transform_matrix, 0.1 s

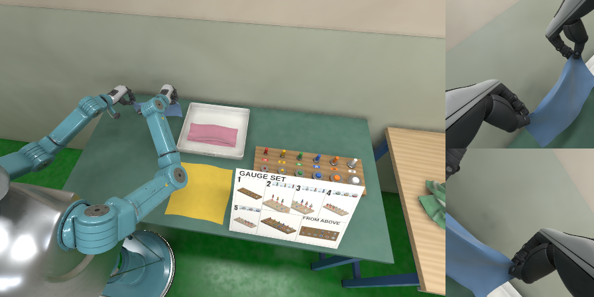R 698 -208 1009, 42 -13 -90, 91 4 42, 0, tips 16 32 124, 21 46 124, 5 46 125. L 669 -8 1000, 40 -13 -91, -90 15 -42, 0, tips 15 -36 125, 22 -50 125, 5 -49 124. Base. Camera -23 -577 1834, 51 10 -86, 17 -99 -2
right matrix: 0.020 0.908 0.418 0.698 0.990 0.040 -0.132 -0.208 -0.137 0.417 -0.899 1.009; gripper: 0.000; thumb: 0.016 0.032 0.124; index: 0.021 0.046 0.124; middle: 0.005 0.046 0.125
left matrix: -0.191 -0.896 0.401 0.669 -0.980 0.150 -0.133 -0.008 0.059 -0.418 -0.906 1.000; gripper: 0.000; thumb: 0.015 -0.036 0.125; index: 0.022 -0.050 0.125; middle: 0.005 -0.049 0.124
base: 0.000 0.000 0.000

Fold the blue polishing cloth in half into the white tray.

right matrix: 0.020 0.908 0.419 0.698 0.990 0.040 -0.132 -0.208 -0.136 0.418 -0.898 1.019; thumb: 0.016 0.042 0.122; index: 0.020 0.040 0.122; middle: 0.004 0.043 0.123
left matrix: -0.192 -0.896 0.402 0.669 -0.980 0.150 -0.134 -0.008 0.060 -0.419 -0.906 1.008; thumb: 0.016 -0.047 0.121; index: 0.021 -0.043 0.122
